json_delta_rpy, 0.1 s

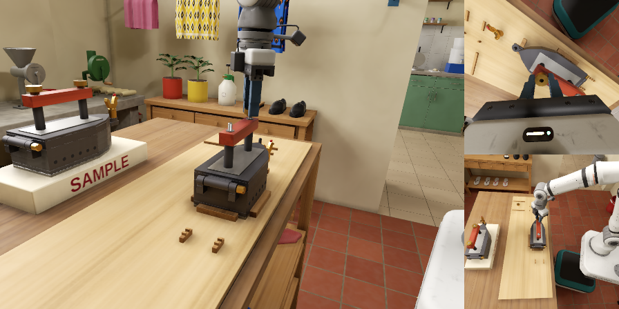R 543 -7 1006, 0 0 -100, -80 60 0, 26. Camera 175 529 1139, 57 -75 -34, -78 -62 5

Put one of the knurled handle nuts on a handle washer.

{"arm": {"rotation": {"roll": 0.0, "pitch": 0.0, "yaw": -10.5}, "grip": 0.19}}
